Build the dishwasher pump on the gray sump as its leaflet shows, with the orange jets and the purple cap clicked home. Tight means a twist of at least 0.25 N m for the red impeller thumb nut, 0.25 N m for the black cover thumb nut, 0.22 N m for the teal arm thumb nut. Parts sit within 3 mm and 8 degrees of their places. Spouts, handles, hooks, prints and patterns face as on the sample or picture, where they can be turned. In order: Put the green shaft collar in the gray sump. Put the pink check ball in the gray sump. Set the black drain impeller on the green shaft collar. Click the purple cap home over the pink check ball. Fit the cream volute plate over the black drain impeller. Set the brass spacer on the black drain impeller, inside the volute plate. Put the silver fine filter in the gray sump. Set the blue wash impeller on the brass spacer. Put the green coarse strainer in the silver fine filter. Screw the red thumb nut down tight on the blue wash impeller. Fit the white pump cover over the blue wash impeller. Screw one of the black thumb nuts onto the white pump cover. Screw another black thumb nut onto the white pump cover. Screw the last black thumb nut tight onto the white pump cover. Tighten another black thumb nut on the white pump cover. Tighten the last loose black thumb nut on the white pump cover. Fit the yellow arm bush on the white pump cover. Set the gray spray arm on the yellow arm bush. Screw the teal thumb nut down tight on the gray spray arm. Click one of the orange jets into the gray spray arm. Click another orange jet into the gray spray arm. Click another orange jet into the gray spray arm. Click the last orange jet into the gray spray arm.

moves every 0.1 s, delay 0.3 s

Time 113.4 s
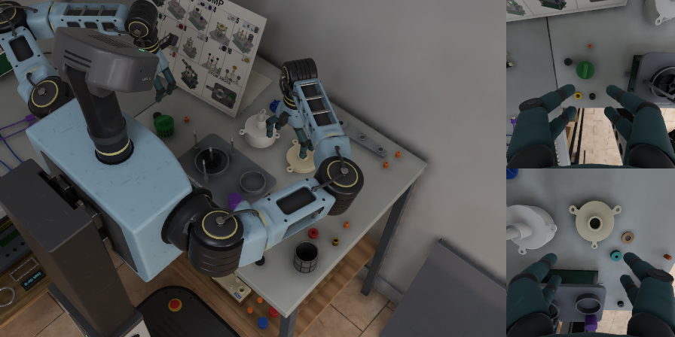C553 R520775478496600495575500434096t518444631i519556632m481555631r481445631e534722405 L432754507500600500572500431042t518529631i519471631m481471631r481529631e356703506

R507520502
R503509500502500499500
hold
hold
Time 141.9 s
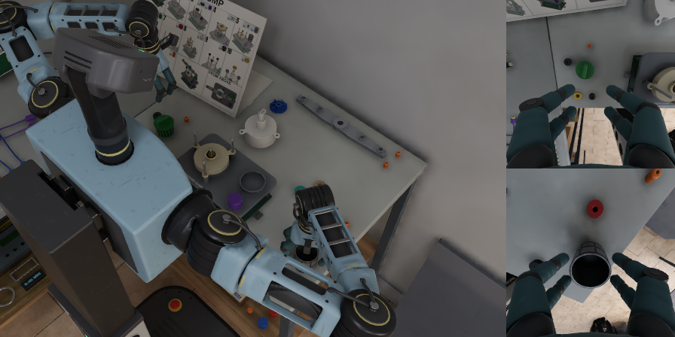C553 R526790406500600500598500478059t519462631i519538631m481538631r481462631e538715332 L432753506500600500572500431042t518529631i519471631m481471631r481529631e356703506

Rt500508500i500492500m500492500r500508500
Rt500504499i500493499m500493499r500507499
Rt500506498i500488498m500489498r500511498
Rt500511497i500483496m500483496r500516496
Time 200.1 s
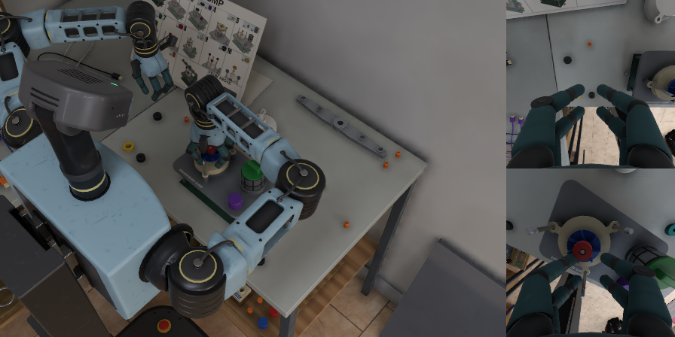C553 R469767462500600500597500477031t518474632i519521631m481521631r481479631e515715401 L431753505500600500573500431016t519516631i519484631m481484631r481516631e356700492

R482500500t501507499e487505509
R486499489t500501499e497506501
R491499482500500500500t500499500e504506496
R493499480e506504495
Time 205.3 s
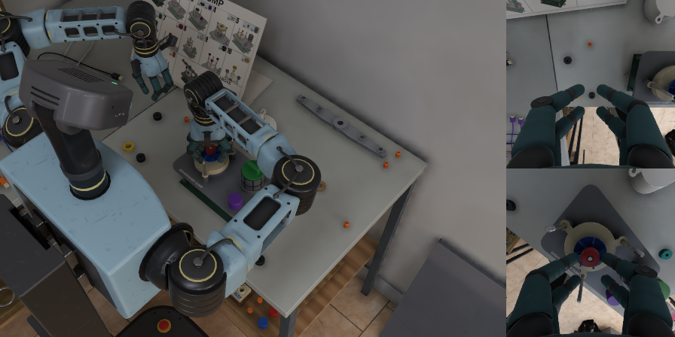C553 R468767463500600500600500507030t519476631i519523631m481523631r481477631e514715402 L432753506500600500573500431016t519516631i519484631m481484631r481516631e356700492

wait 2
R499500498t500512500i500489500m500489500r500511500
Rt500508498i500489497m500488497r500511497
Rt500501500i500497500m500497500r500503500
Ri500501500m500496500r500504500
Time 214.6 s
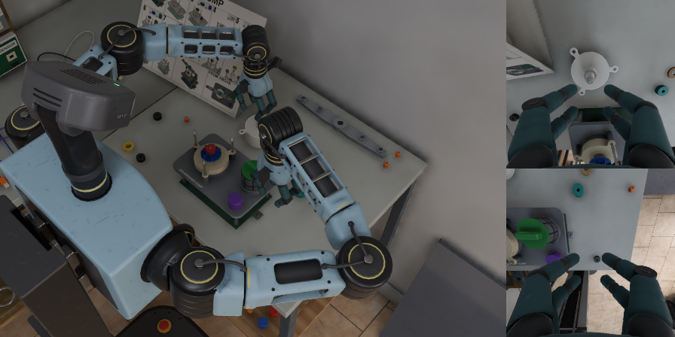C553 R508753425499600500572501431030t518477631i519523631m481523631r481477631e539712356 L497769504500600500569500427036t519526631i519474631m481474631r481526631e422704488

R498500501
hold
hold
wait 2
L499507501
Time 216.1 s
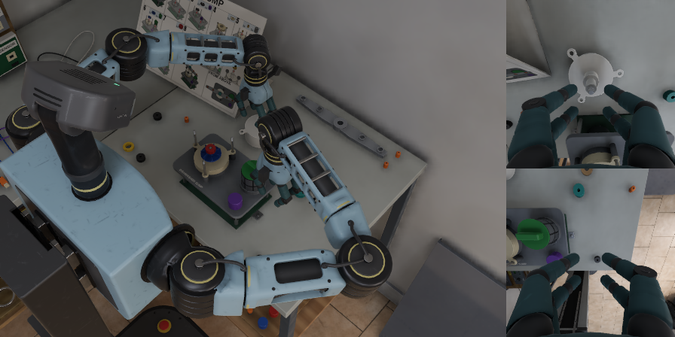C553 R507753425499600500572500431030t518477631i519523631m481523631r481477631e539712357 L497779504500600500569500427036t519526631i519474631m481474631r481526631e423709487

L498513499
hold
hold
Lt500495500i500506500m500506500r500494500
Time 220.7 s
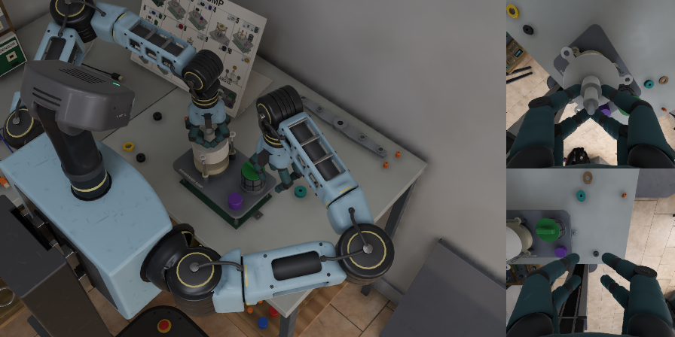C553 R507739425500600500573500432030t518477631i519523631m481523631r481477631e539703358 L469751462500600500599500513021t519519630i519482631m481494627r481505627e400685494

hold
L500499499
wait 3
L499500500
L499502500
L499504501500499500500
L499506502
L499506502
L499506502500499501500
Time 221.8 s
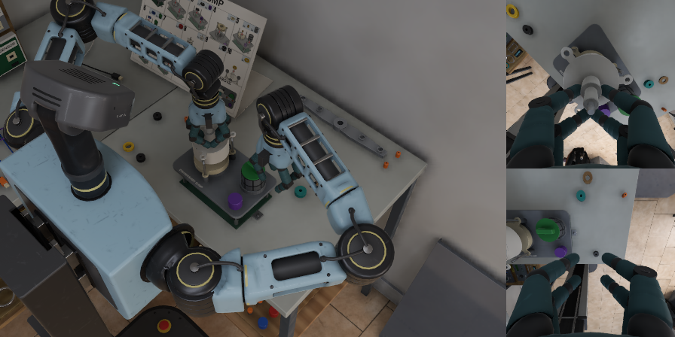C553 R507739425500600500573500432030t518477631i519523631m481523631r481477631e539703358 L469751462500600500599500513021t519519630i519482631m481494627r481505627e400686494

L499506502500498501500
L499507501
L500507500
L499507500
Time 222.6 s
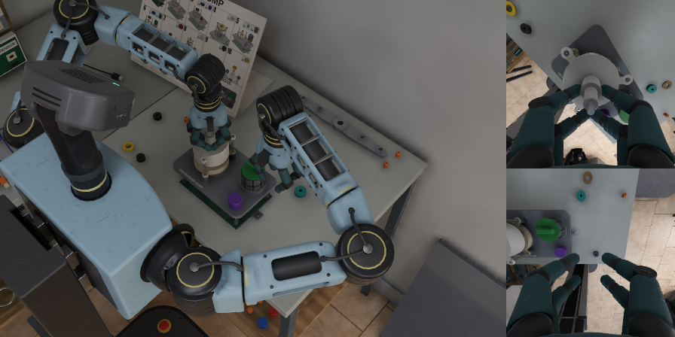C553 R507739425500600500573500432030t518477631i519523631m481523631r481477631e539703358 L469756463499600500599501516021t519519630i519482631m481494627r481505627e401688494

L499506500t500489497i500519493m500508497r500493497
L499505499t500496499i500507498m500503499r500497499
Lt500501500i500499500m500499500r500501500
Lt500503500i500497500m500497500r500503500
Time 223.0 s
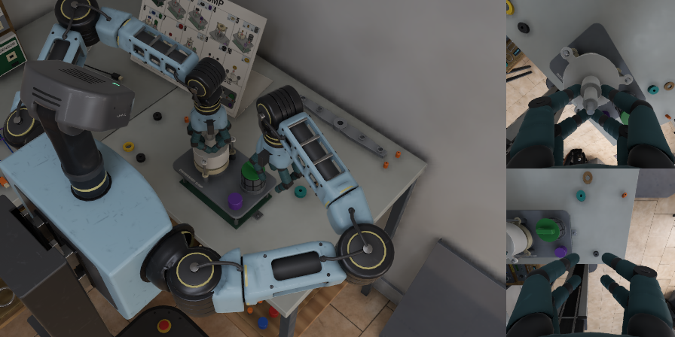C553 R507739425500600500573500431030t518477631i519523631m481523631r481477631e539703358 L469758463499600500599501516021t519519630i519482631m481494627r481505627e401688494

Lt500505500i500495500m500495500r500505500
hold
Lt500501500i500498500m500492501r500509501
Lm500490503r500510503
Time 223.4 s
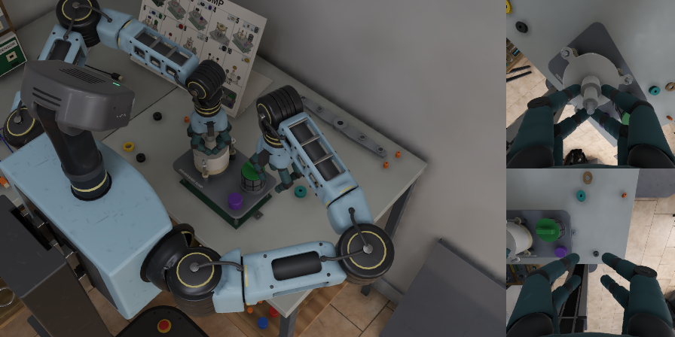C553 R507739425500600500573500432030t518477631i519523631m481523631r481477631e539703358 L469759463499600500599501516027t519522631i519479631m481492627r481508627e401689494

Lm500490503r500510503
Lm500492502r500508502
Lm500495501
Lm500497501r500503501
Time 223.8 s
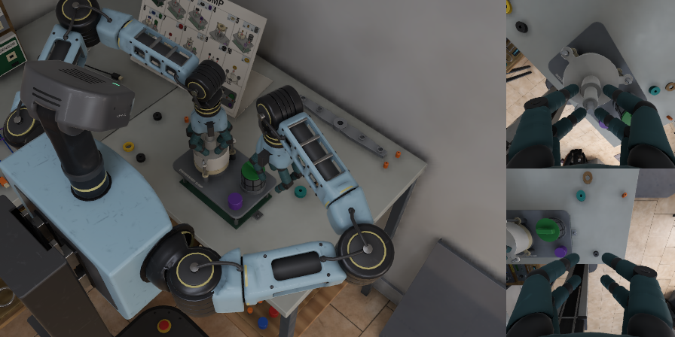C553 R507739425500600500573500432030t518477631i519523631m481523631r481477631e539703358 L469759463499600500599501516032t519524631i519476631m481483629r481517629e401689494

Lm500498501r500502501
hold
Lt500501500
L499494500
L499485500e498491498
L499471500i500499500m500499500r500501500
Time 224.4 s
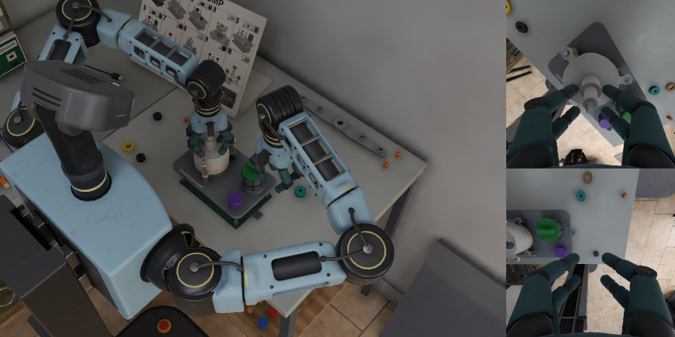C553 R507739425500600500573500432030t518477631i519523631m481523631r481477631e539703358 L469759463499600500599501516031t519524631i519476631m481476631r481524631e401689494

L499459499
L496455503500503500500
L491460509500506500500
L482472520500511500500
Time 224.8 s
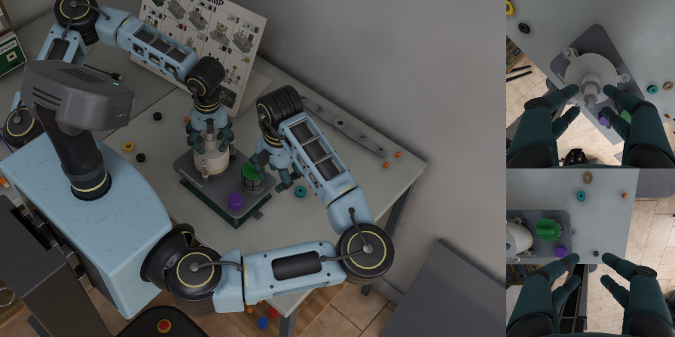C553 R507739425500600500573500432030t518477631i519523631m481523631r481477631e539702358 L469754463499600500599501516033t519525631i519476631m481476631r481524631e400686494

L472484531500517500500
L465499540500521500500
L462512543500523500500
L463525543500523500500
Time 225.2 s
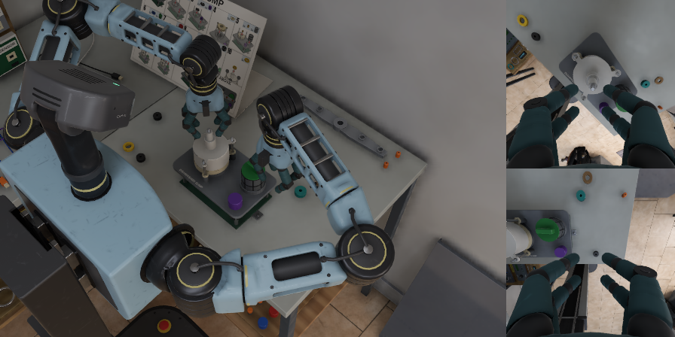C553 R507739425500600500573500431030t518477631i519523631m481523631r481477631e539702358 L466742467499600500600501509033t519525631i519475631m481475631r481525631e393684494

L464535541500523500500e460522502
L464542541501523500500
L464545540501523500500
L464546541501523500500
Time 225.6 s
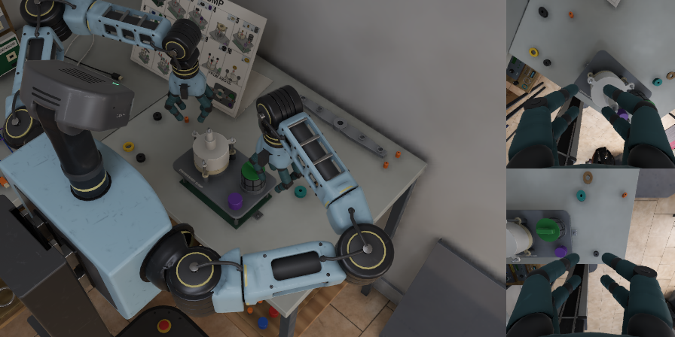C553 R507739425500600500573500432030t518477631i519523631m481523631r481477631e539703358 L455746481500600499599500484033t519525631i519475631m481475631r481525631e378690496

L464546541501523500500
L464546541501523500500
L464546541501522500500
L464546540501522500500
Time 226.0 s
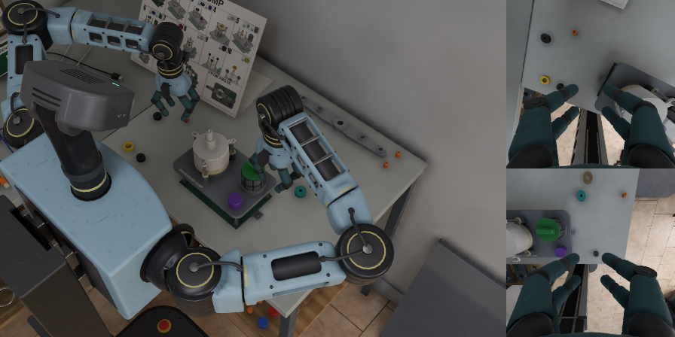C553 R507739425500600500573500431030t518477631i519523631m481523631r481477631e539703358 L444760494500600500592500460033t519525631i519475631m481475631r481525631e367698495

L465546540501522500500
L466544539501522500500
L468541537501521500500
R500500499 L473535531501518500500
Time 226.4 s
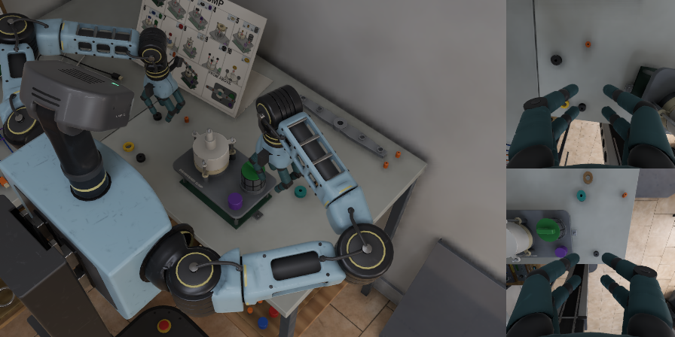C553 R507739425500600500573500431030t518477631i519523631m481523631r481477631e539703358 L433775507500600499579500439033t519525631i519475631m481475631r481525631e359704493

L479527524501514500500
L486517516501509500500
hold
hold
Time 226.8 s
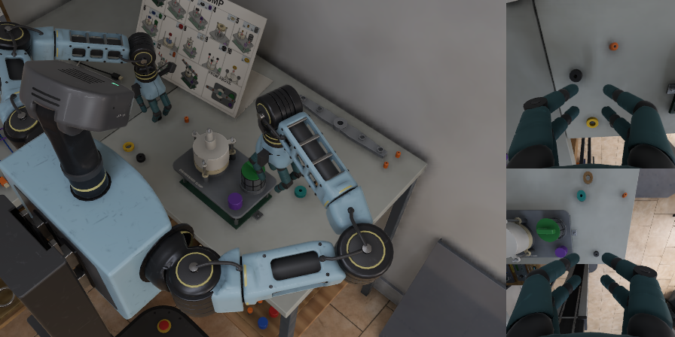C553 R507739425500600500573500431030t518477631i519523631m481523631r481477631e539703358 L423788519500600499564500423033t519525631i519475631m481475631r481525631e356708492

hold
L500499499500500500500
hold
hold
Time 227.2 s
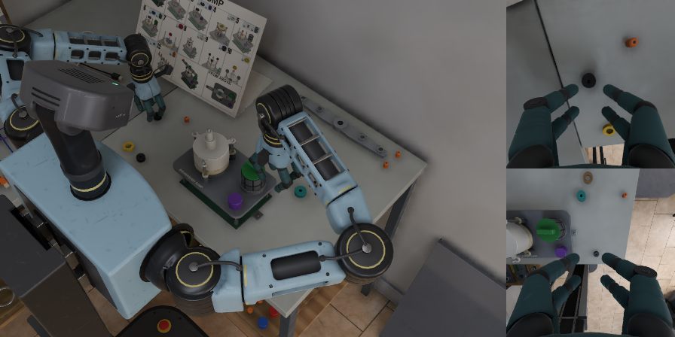C553 R507739425500600500573500432030t518477631i519523631m481523631r481477631e539703358 L421791522500600500559500419033t519525631i519475631m481475631r481525631e356708492

L499507499
L498513500e505500503
L498519500e508501504
L498519501
L499517500
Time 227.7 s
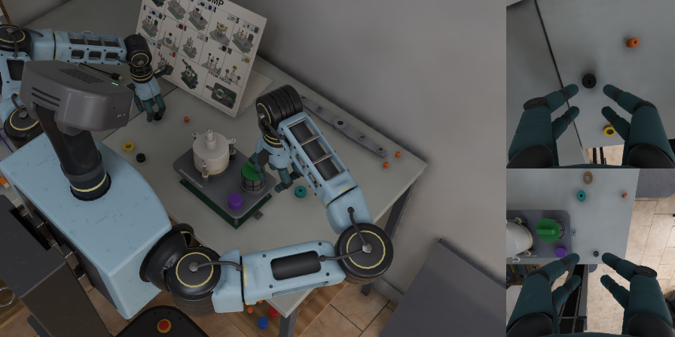C553 R507739425500600500573500432030t518477631i519523631m481523631r481477631e539703358 L421793522500600500559500419033t519525631i519475631m481475631r481525631e357708492

L499514499
L500509499
L499505499
hold
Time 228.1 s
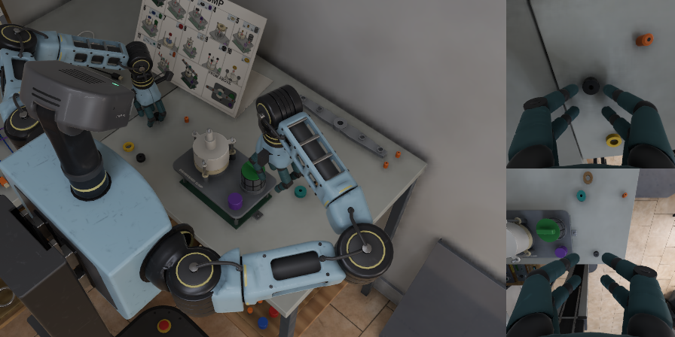C553 R507739425500600500573500431030t518477631i519523631m481523631r481477631e539703358 L420799523500600500559500419033t519525631i519475631m481475631r481525631e359709493

Lt500496500i500506500m500505500r500495500
hold
Lt500496500m500505500r500495500
Lt500496500i500506500m500505500r500495500
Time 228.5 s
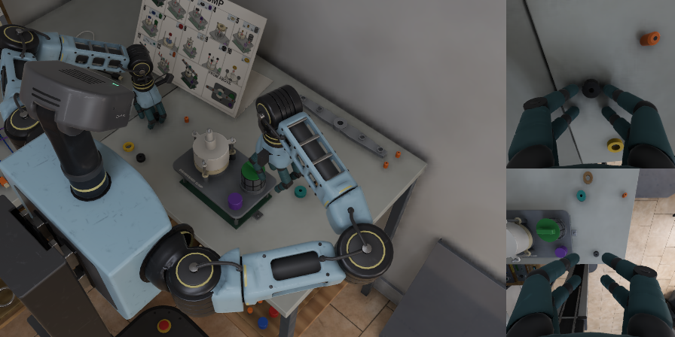C553 R507739425500600500573500432030t518477631i519523631m481523631r481477631e539703358 L420800523500600500559500419032t519524631i519476631m481476631r481524631e359709493

Lt500496500m500505500r500495500
Lt500496500
Lt500498499i500506498m500504498r500495498
Lt500495498i500512495m500509496r500491496
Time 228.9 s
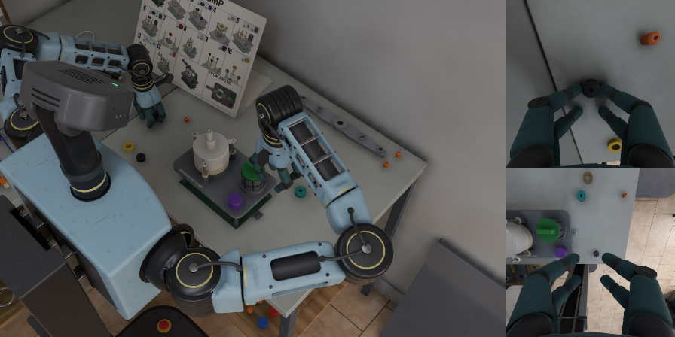C553 R507739425500600500573500431030t518477631i519523631m481523631r481477631e539703358 L420800523500600500559500419023t519519631i519481631m481481631r481519631e359709493

Lt500492497i500517494m500512495r500488495
Li500515494
Lt500490497i500515495m500507498r500493498
Lm500504499
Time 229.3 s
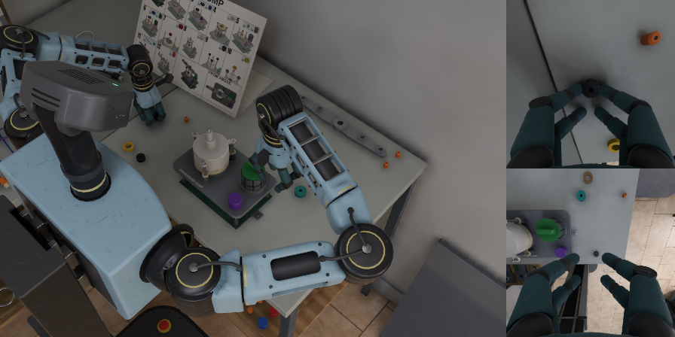C553 R507739425500600500573500432030t518477631i519523631m481523631r481477631e539703358 L420800523500600500559500419019t519518631i519483631m481490628r481510628e359709493

hold
hold
L501490497500501500500
L504480495500503500500
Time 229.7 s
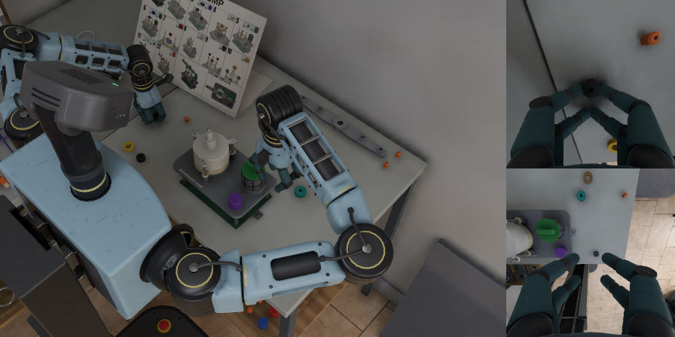C553 R507739425500600500573500432030t518477631i519523631m481523631r481477631e539703358 L420800523500600500559500419019t519518630i519483631m481493627r481506628e359709493

L510468487500510500500
L517460477500518500500t500494498i500511496m500499500r500501500
L523456468500526500500t500493498i500513496m500501500r500499500
L528454462500531500500t500492498i500514495m500503499r500498499
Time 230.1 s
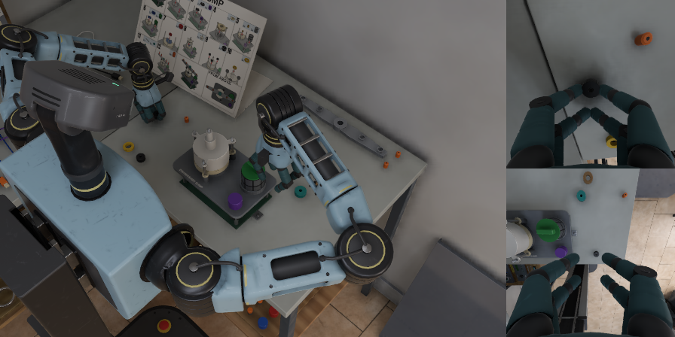C553 R507739425500600500573500431030t518477631i519523631m481523631r481477631e539703358 L421796522500600500556500417019t519518630i519482631m481493628r481506628e358708493

L531453459500534500500t500491497i500516494m500504498r500496498
L532453457500535501500m500504498e516483506
L532453457500535501500i500515495
L532453457499535501500m500503499
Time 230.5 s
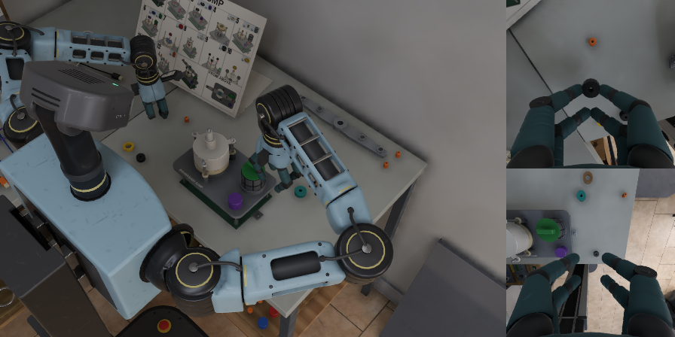C553 R507739425500600500573500431030t518477631i519523631m481523631r481477631e539703358 L429782511500600500529500404019t519518631i519483631m481493628r481507628e357706493

L532453456499535500500
L531454457499535500500
L530459458499534500500
L528466461499532500500
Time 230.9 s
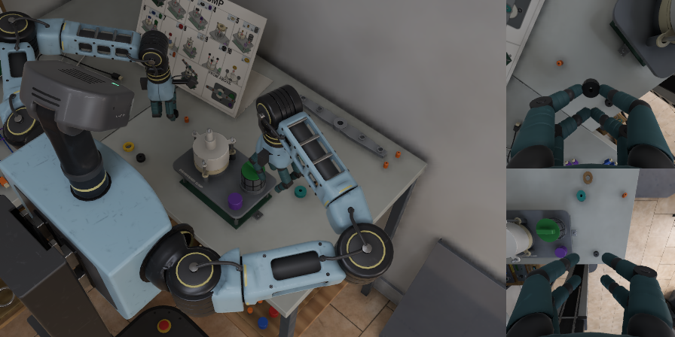C553 R507739425500600500573500432030t518477631i519523631m481523631r481477631e539703358 L439767498500600501491500400019t519518631i519483631m481493628r481506628e364700495

L524477467499527500500
L519487474500521500500
L512495483
Lt500495498i500510496m500498500r500502500
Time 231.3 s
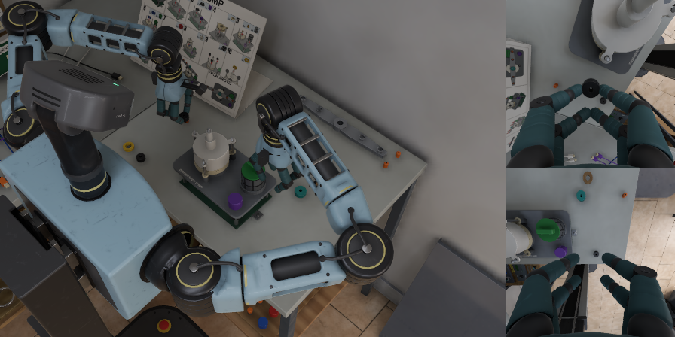C553 R507739425500600500573500432030t518477631i519523631m481523631r481477631e539703358 L448756486500600500457500410019t519518631i519483631m481493628r481506628e373695496

L501500496499502500500t500497499i500506498m500495502r500505502
hold
Lt500496499i500507498m500497501r500503501
Lm500499500r500501500
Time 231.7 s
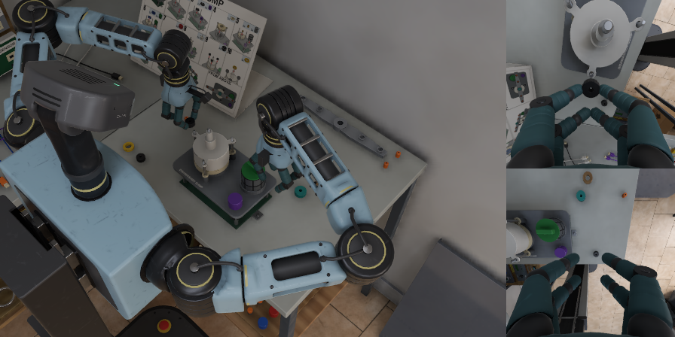C553 R507739425500600500573500432030t518477631i519523631m481523631r481477631e539703358 L451754482500600501448500415019t519518631i519482631m481492628r481508628e376694497

L500500499
L501502498
L502503498
L502505497
L503505497
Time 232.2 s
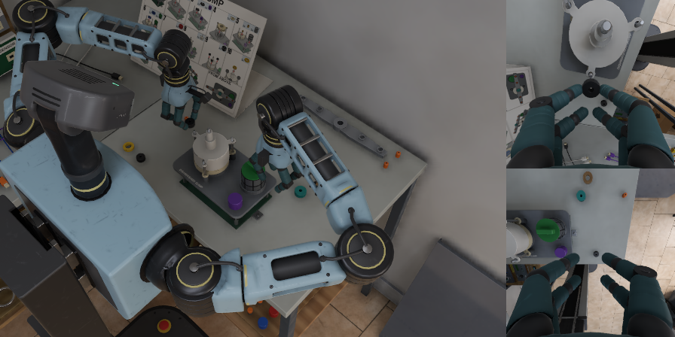C553 R507739425500600500573500431030t518477631i519523631m481523631r481477631e539703358 L451755482500600500448499415020t519519631i519482631m481489629r481511629e377694497

L502505497
L503505497
L502505497
L502506497
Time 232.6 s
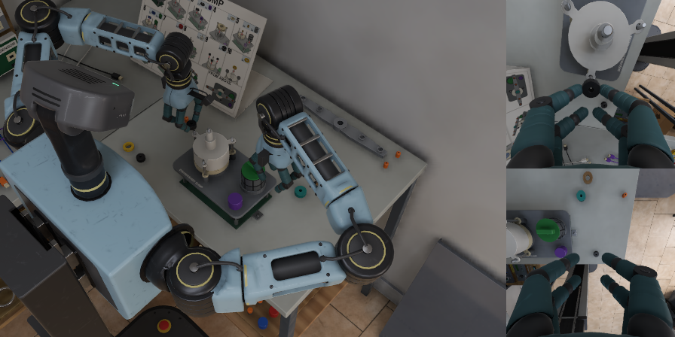C553 R507739425500600500573500431030t518477631i519523631m481523631r481477631e539703358 L452756481500600500448499415020t519519631i519482631m481489629r481511629e378694497

L501506498
L501507498
L500506499e502499500
L499506499
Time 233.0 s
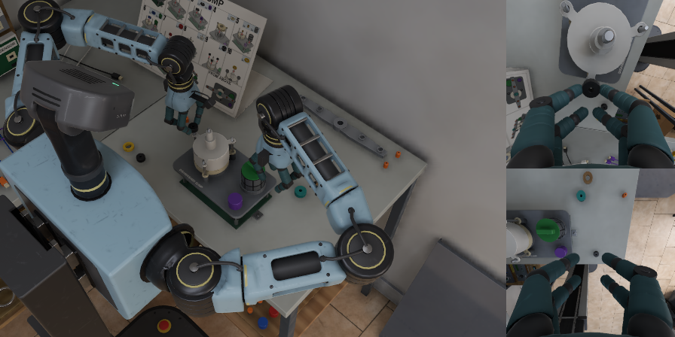C553 R507739425500600500573500432030t518477631i519523631m481523631r481477631e539703358 L453758481500600500448499415020t519519631i519482631m481489629r481511629e379695497

L499506499
L499505499
hold
hold
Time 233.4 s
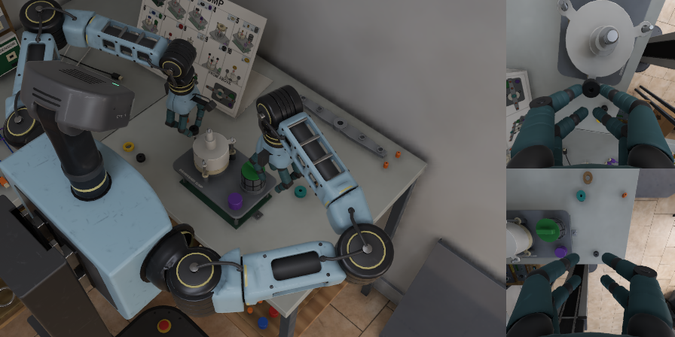C553 R507739425500600500573500432030t518477631i519523631m481523631r481477631e539703358 L453760481500600500448500415020t519519631i519482631m481489629r481511629e379695497

Lt500495499i500508498m500501500r500499500
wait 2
Lt500498499i500504499
Lt500501500i500501500m500499500r500501500
Lt500502500i500498500m500497500r500503500
Lt500503500i500497500m500496500r500504500
